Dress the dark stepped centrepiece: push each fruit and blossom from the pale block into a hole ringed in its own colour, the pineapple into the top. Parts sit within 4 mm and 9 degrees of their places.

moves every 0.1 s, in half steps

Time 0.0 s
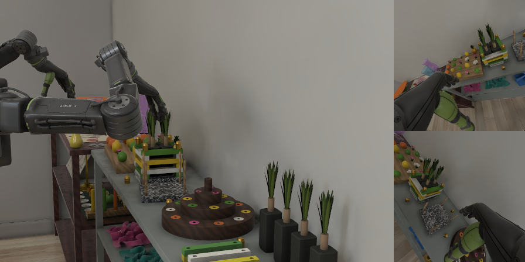C511 R463577689500600499577501564096t515488623i521606624m504606625r487607622l472604602e457561606 L384572771501600501423501436096t515512623i521394624m504394625r487393622l472396602e302555786

R498498498 L498498498
R498492498 L498494498
R498480498e500482500 L498480498e500482500
R498464500e500466502 L498464500e500466500
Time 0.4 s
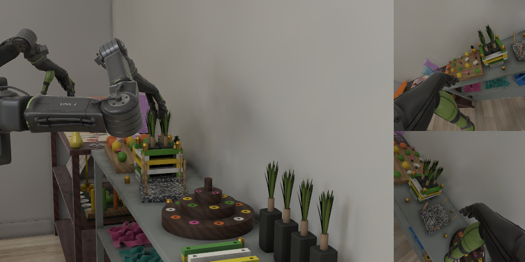C511 R463574689500600499577501564096t515488623i521606624m504606625r487607622l472604602e457559606 L384569770500600500423501436096t515512623i521394624m504394625r487393622l472396602e302554786

R498450500e500454502 L498448500e502454500
R498446498e500452502 L498446500e504452500
R498448498e500454502 L498448498e502452500
R498452498e500454500 L498452498e502454500
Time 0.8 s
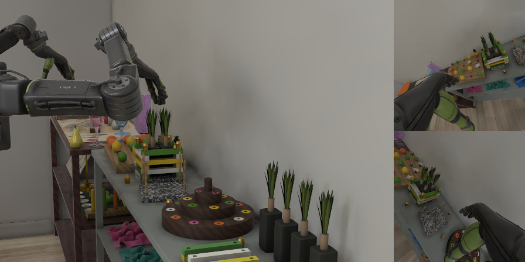C511 R463565689500600499577501564096t515488623i521606624m504606625r487607622l472604602e457549606 L384559771500600500423501436096t515512623i521394624m504394625r487393622l472396602e303544786

R498454498e500454500 L498454498e500454500
R498458498e500458498 L498458498e500456500
R498468498e500464498 L498468498e498462500
Re502482498 L498484498
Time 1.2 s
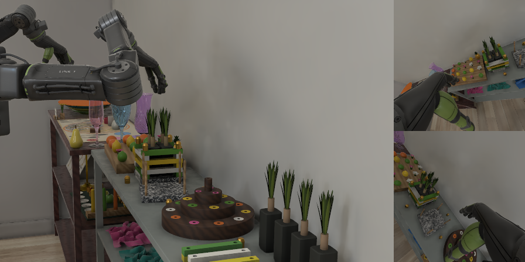C511 R463556689500600499577501564096t515488623i521606624m504606625r487607622l472604602e457540606 L384550771501600501423501436096t515512623i521394624m504394625r487393622l472396602e302535786

hold
R498500498
hold
hold
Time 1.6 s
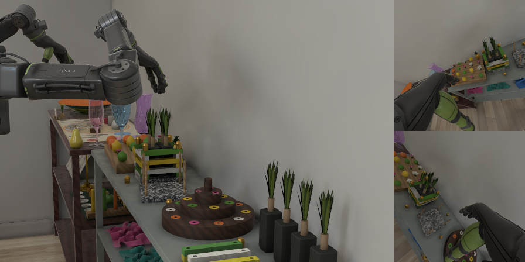C511 R463556689500600499577501564096t515488623i521606624m504606625r487607622l472604602e457540606 L384551771501600501423501436096t515512623i521394624m504394625r487393622l472396602e302534786

hold
B502499495
B505496484
B509493472
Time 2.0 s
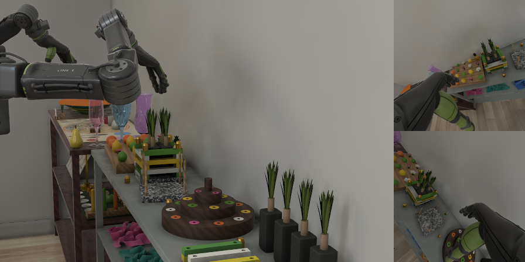C511 R465556686500600499579501561096t515488623i521606624m504606625r487607622l472604602e457540604 L388551770501600500422501438096t515512623i521394624m504394625r487393622l472396602e306534787

B513490460
B517487450
B520485440
B523483434
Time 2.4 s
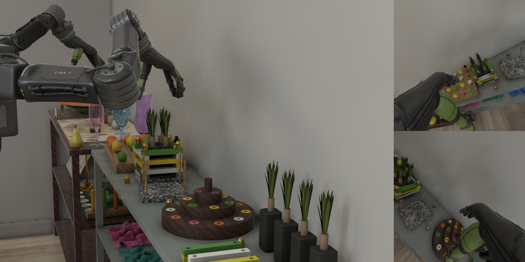C511 R478556665500600499588501548096t515488623i521606624m504606625r487607622l472604602e457540587 L415551760501600500413501451096t515512623i521394624m504394625r487393622l472396602e333534790

B524481428
B525480424
B525480422
B525480422
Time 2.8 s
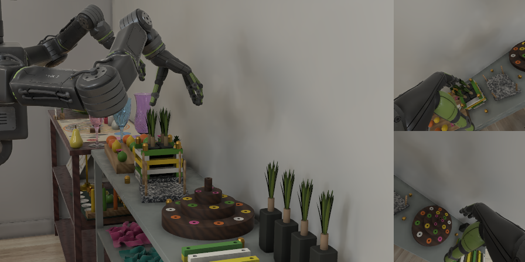C511 R489556637499600499595501530096t515488623i521606624m504606625r487607622l472604602e451540562 L445551743501600500405501469096t515512623i521394624m504394625r487393622l472396602e376534788

B524480424
B523481428
B522483434
B519485442
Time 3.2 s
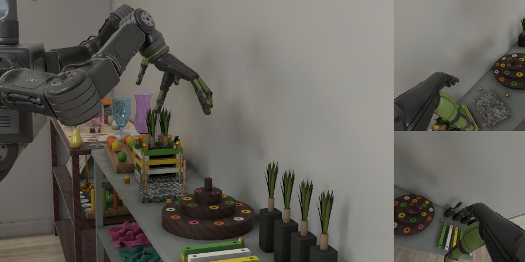C511 R493556601499600500600501506096t515488623i521606624m504606625r487607622l472604602e441539539 L476551714501600500400501493096t515512623i521394624m504394625r487393622l472396602e415534776

B517487450
B513490461
B509494473
B505497485
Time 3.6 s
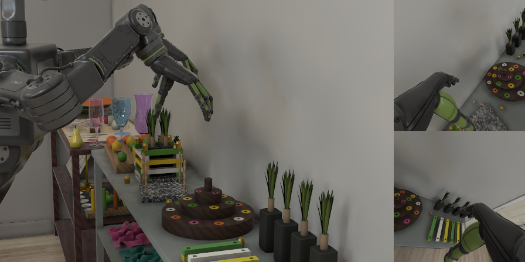C511 R493556585499600500600501496096t515488623i521606624m504606625r487607622l472604602e433539528 L488551698501600500400500503096t515512623i521394624m504394625r487393622l472396602e436534766

hold
hold
hold
R500498500
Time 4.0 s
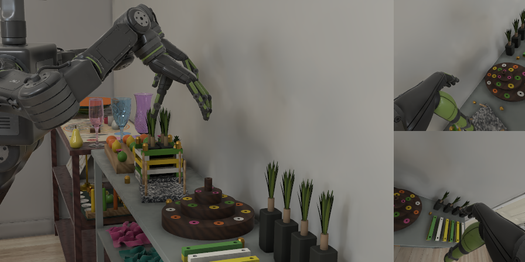C511 R492556585499600499600501496096t515488623i521606624m504606625r487607622l472604602e432539527 L487550699501600500400501503096t515512623i521394624m504394625r487393622l472396602e438534765

hold
hold
hold
hold
hold
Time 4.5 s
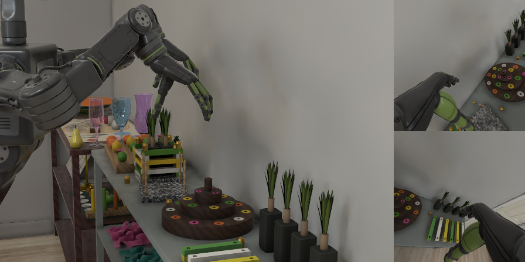C511 R493556585499600499600501496096t515488623i521606624m504606625r487607622l472604602e432539527 L488551699501600500400501504096t515512623i521394624m504394625r487393622l472396602e438534765

hold
Li501500500r500507501l500501500
Li502500500m501500500r500533498l502518507
Lm502500500r502561474l505549500
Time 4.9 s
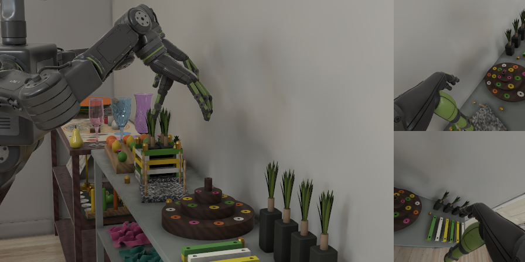C511 R493556585499600499600501496096t515488623i521606624m504606625r487607622l472604602e432539527 L488551699501600500400501504096t515512623i522395624m505394625r487416622l473406607e438534765

Li502500500r502555453l507562474
Lr504531452l505544455
Lr502506472l503515461
Lr500501491l501500480
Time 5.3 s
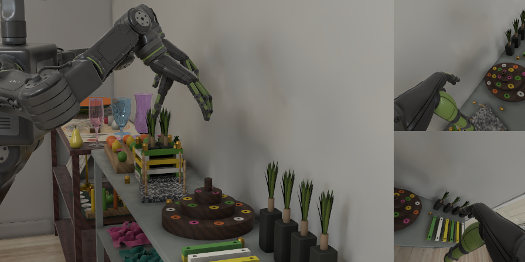C511 R493556585499600499600501496096t515488623i521606624m504606625r487607622l472604602e432539527 L488551699501600500400501504096t515512623i524395624m506394625r490460570l478461565e438534765

Lr500500495
R494498492 L496500508t500490501i500514501m500511500r500500496l501500496
R488498474500504500500 L490502526500498500500t500488501i500515501m500512500l500500498
R481498450500506500500 L481506548502496500500t500487501i500513500m500512500
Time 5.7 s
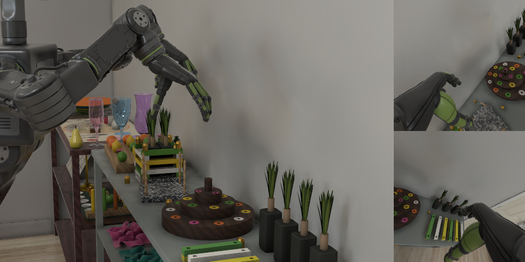C511 R492556581499600499600501494096t515488623i521606624m504606625r487607622l472604602e430540526 L487551702501600500400501503081t515502624i524408626m506404625r490460566l479461560e436535767

R473498428500508500500 L473508572504492500500t500488500i500511500m500512500
R470498411500510500500 L466510589506488498500t500487500i500505500m500512500
R472498401500512500500 L462514599508484498500i500505500m500511500
R474498398500512500500 L462516605508484500500t500496500i500504500m500505500
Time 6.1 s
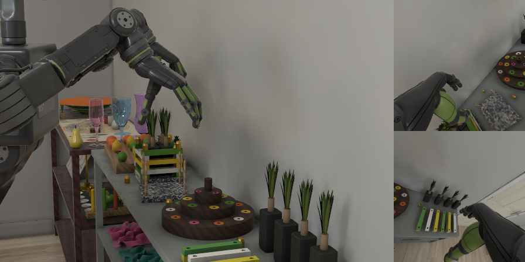C511 R486556565499600500599501487096t515488623i521606624m504606625r487607622l472604602e415540518 L481554719501600504400502495059t515490624i524415625m506417625r490460566l479461560e419537776

R478498396500512500500 L464516607508484500500t500498500i500502500
R482498398500512500500 L464516605508484500500t500489499i499506500m500505499r500500498l500500498
R484498400500512500500 L464516605508484500500t500498500i500502500m500502500r500500499l501500500
R486498412500510500500 L464516605508484500500t500501500i500501500m501500500r500500501
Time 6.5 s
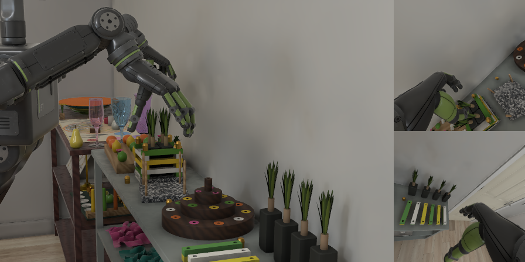C511 R483556543499600500598501479096t515488623i521606624m504606625r487607622l472604602e399539513 L473558742500600510402502483047t515482624i523421626m506421625r490460565l479461559e395537781

R489498428498508500500 L464518605508484500500r500500501l500500501e402498500
R493498446498506498500 L464520605508484498500i500499500e408500492
R497498464 L466522605508484498500m500499500
R498498480500502500500 L466524605508484500500
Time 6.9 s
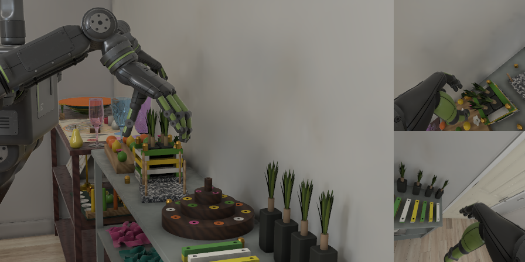C511 R481556530500600500597500474096t515488623i521606624m504606625r487607622l472604602e392538513 L464563768499599516405504470053t515487624i524420626m507419625r490460566l479461560e375536779

R498500492 L466526605508484500500
L466528603508484498500
L468530603508484498500e456504485
L468532603508484500500
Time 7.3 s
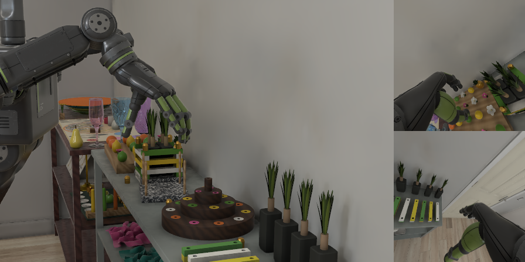C511 R481556529499600500597501474096t515488623i521606624m504606625r487607622l472604602e392538513 L458569788497598520408506460053t515487624i524420626m507419625r490460566l479461560e362536776

L470532604510484500500
L470536602510484500500
L470536600508484498500
L470538602508484498500e494508498
